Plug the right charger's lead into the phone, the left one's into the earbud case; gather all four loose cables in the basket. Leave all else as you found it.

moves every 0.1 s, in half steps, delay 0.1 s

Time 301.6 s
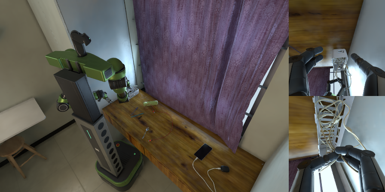C540 R423789629495587549419468549000t500495628i512505630m488503630e429738525 L374789580530589535439490579070t500544644i512457645m488457645e292732505

R518534525
R512522518501498498500
R508512508501498498500
hold
hold
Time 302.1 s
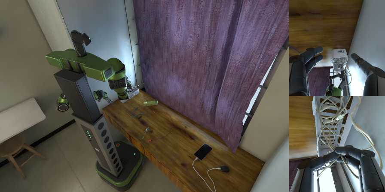C540 R426795634496588548417470548000t500495628i512505630m488503630e429734531 L374789580530589535439490579070t500544644i512457645m488457645e292732505

hold
hold
hold
hold
hold
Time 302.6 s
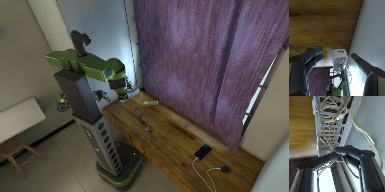C540 R426795634496588548417470548000t500495628i512505630m488503630e429734531 L374789580530589535439490579070t500544644i512457645m488457645e292732505

hold
hold
hold
hold
hold
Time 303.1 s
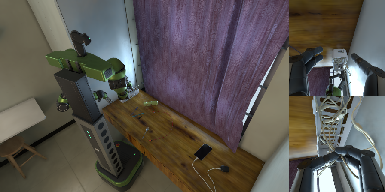C540 R426795634496588548417470548000t500495628i512505630m488503630e429734531 L374789580530589535439490579070t500544644i512457645m488457645e292732505

R506490500498500499500
R515482500494500498500
R528470503488500497500
R539464502485500496500
R550468497487502494500
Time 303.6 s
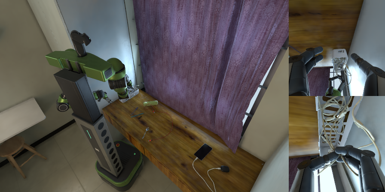C540 R429792634497590544417473549000t500495628i512505629m488503630e429733532 L374789580530589535439490579070t500544644i512457645m488457645e292732505

R554476490491502494500
R549486486
R538492487
R521496491499500498500
R512498495
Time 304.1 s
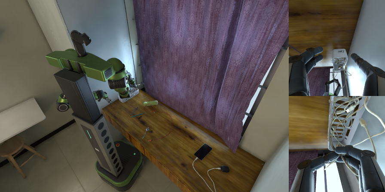C540 R439789633500592540417478551000t500495628i512505629m488503630e432732534 L374789580530589535439490579070t500544644i512457645m488457645e292732505

hold
hold
hold
hold
hold
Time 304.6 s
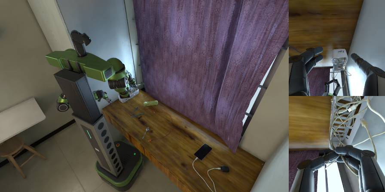C540 R439789633501592539416479551000t500495628i512505629m488503630e433732534 L374789580530589535439490579070t500544644i512457645m488457645e292732505

hold
R504500493496500501500
R509502488489500501500
R514512485485500500500
R512522485485500500500
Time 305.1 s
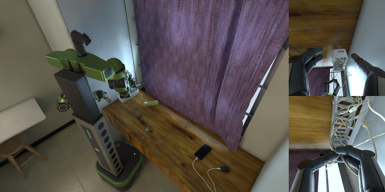C540 R440789632501593536416481551000t500495628i512505629m488503630e433732534 L374789580530589535439490579070t500544644i512457645m488457645e292732505

R504534491
R496538501498500501500
R483534510506500502500
R473528518512500503500
R465526522516500502500
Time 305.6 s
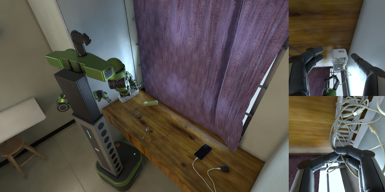C540 R440796632500595533417482552000t500495628i512505629m488503630e433730537 L374789580530589535439490579070t500544644i512457645m488457645e292732505

R463528523518500503500
R466532520520500503500
R471534515520498503500
R479530509518498503500
R486522507
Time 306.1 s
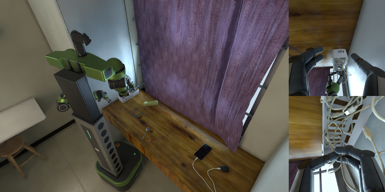C540 R433803637498590544417474549000t500495628i512504629m488503630e430730537 L374789580530589535439490579070t500544644i512457645m488457645e292732505

R493514502508500500500
hold
hold
hold
hold
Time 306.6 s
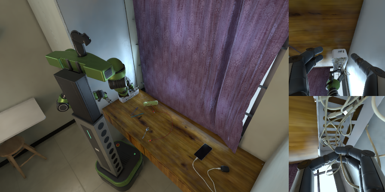C540 R431805638498588548417472548000t500495628i512504629m488503630e430730536 L374789580530589535439490579070t500544644i512457645m488457645e292732505

hold
hold
hold
hold
hold
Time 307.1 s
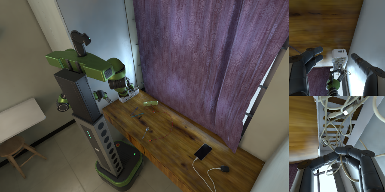C540 R431805638498588548417472548000t500495628i512504629m488503630e430730536 L374789580530589535439490579070t500544644i512457645m488457645e292732505

hold
R501492498
R501482498
R499468498
R501454498
R501442496498500499500
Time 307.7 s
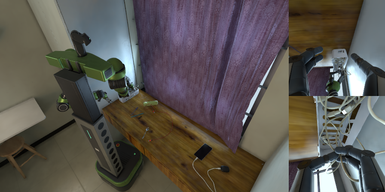C540 R431802638498588548417472548000t500495628i512504629m488503630e430731535 L374789580530589535439490579070t500544644i512457645m488457645e292732505

R503432497496498499500
R505428497492496498500
R507426496488494497500
R512428495485488494500
R516432494482480489500
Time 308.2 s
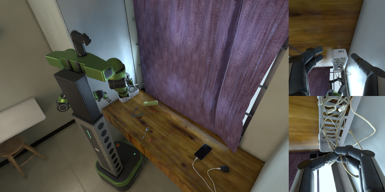C540 R432788637498590544415475547000t500495628i512504629m488503630e430731535 L374789580530589535439490579070t500544644i512457645m488457645e292732505

R520442493482466483500
R525456490481452478500
R525470490483444477500
R525482492487444478500
R519492492492454481500
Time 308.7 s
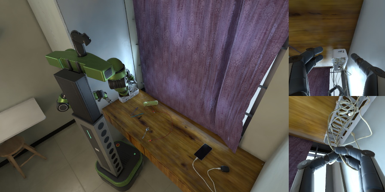C540 R436779636499595532403491523000t500495628i512504629m488503630e431730537 L374789580530589535439490579070t500544644i512457645m488457645e292732505

R514498495497466487500
R507500496500480492500
hold
hold
hold
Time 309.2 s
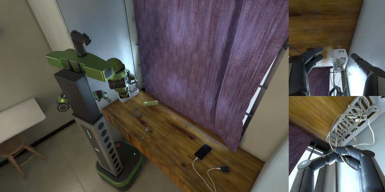C540 R439779635500596529400499503000t500495628i512504629m488503630e431732534 L374789580530589535439490579070t500544644i512457645m488457645e292732505

hold
hold
hold
R501500496
hold
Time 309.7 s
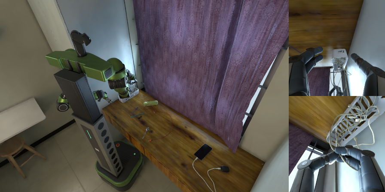C540 R438779635500596530400499503000t500495628i512504629m488503630e431732534 L374789580530589535439490579070t500544644i512457645m488457645e292732505

hold
hold
hold
hold
hold
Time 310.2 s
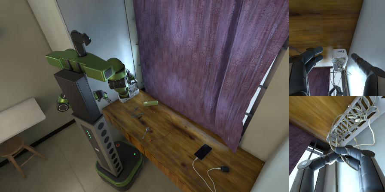C540 R439779635500596530400499503000t500495628i512504629m488503630e431732534 L374789580530589535439490579070t500544644i512457645m488457645e292732505

hold
hold
hold
hold
hold
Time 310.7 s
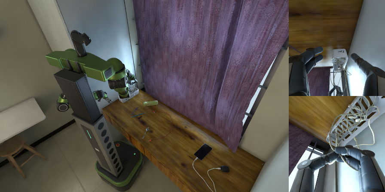C540 R439779635500596530400499503000t500495628i512504629m488503630e431732534 L374789580530589535439490579070t500544644i512457645m488457645e292732505

hold
hold
hold
hold
hold
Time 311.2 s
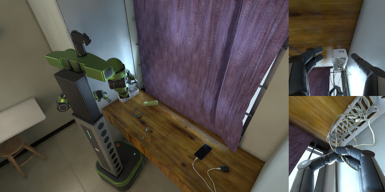C540 R439779635500596530400499503000t500495628i512504629m488503630e431732534 L374789580530589535439490579070t500544644i512457645m488457645e292732505

hold
hold
hold
hold
hold
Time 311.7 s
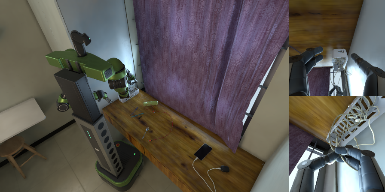C540 R439779635500596530400499503000t500495628i512504629m488503630e431732534 L374789580530589535439490579070t500544644i512457645m488457645e292732505

hold
hold
hold
hold
hold
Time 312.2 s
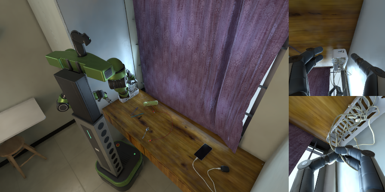C540 R439779635500596530400499503000t500495628i512504629m488503630e431732534 L374789580530589535439490579070t500544644i512457645m488457645e292732505

hold
hold
R499492498
R499484498500498500500
R497468497500496500500
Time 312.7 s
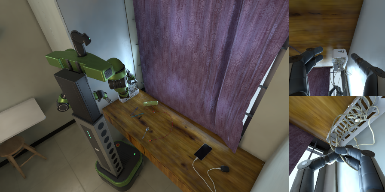C540 R438778635500596529400499503000t500495628i512504629m488503630e431732534 L374789580530589535439490579070t500544644i512457645m488457645e292732505

R494456498500494500500
R492442498501492498500
R492434498501488498500
R493430496499482496500
R491432494500474494500
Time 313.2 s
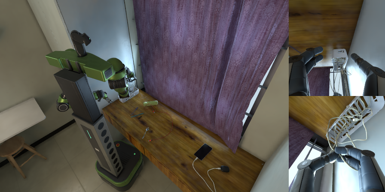C540 R437768635500596530400500498000t500496628i512504629m488503630e431732534 L374789580530589535439490579070t500544644i512457645m488457645e292732505

R489442493501464490500
R485454494502454486500
R485472496500448484500
R483486495500448484500
R486496496501456488500
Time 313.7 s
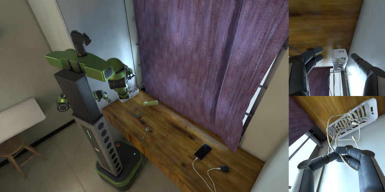C540 R434759635499596529405509469000t500496628i512504629m488503630e430733532 L374789580530589535439490579070t500544644i512457645m488457645e292732505

R488500497502468492500
R494498498501482496500
hold
hold
hold
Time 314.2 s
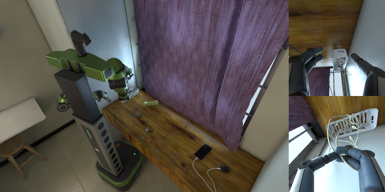C540 R432759635499596529413513453000t500496628i512504629m488503630e430735530 L374789580530589535439490579070t500544644i512457645m488457645e292732505

hold
hold
hold
hold
hold
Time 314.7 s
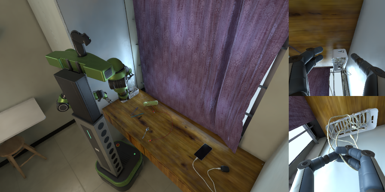C540 R432759635499596529413513453000t500496628i512504629m488503630e430735530 L374789580530589535439490579070t500544644i512457645m488457645e292732505

hold
hold
hold
hold
hold
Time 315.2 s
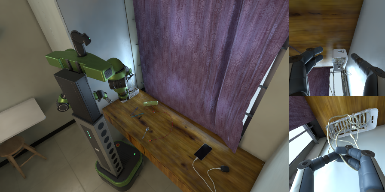C540 R432759635499596529413513453000t500496628i512504629m488503630e430735530 L374789580530589535439490579070t500544644i512457645m488457645e292732505

hold
hold
hold
hold
hold
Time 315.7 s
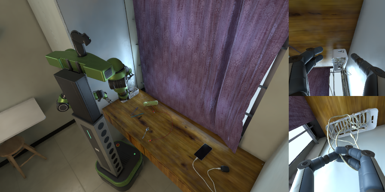C540 R432759635499596529413513453000t500496628i512504629m488503630e430735530 L374789580530589535439490579070t500544644i512457645m488457645e292732505

hold
R500500494502506501500
R500500492505514503500
R500502485508528510500
R499504479510540515500
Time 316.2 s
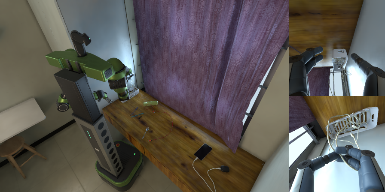C540 R432759634499595530411513457000t500496628i512504629m488503630e430736529 L374789580530589535439490579070t500544644i512457645m488457645e292732505

R500506475515556521500
R499510471520566526500
R499510471522572533500
R497512470526572536500
R496512474526564534500
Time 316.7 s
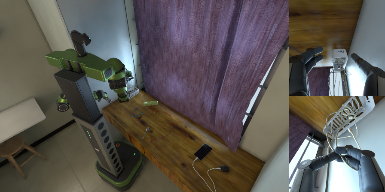C540 R432761630498590543400499498000t500496628i512504629m488503630e430738526 L374789580530589535439490579070t500544644i512457645m488457645e292732505

R497512479523554531500
R498508483517540523500
R499504487512526518500
R500502492506514510500
hold
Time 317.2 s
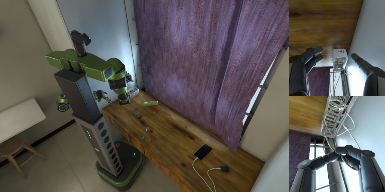C540 R431763627498583556406479528000t500496628i512504629m488503630e430741521 L374789580530589535439490579070t500544644i512457645m488457645e292732505

hold
hold
hold
hold
hold
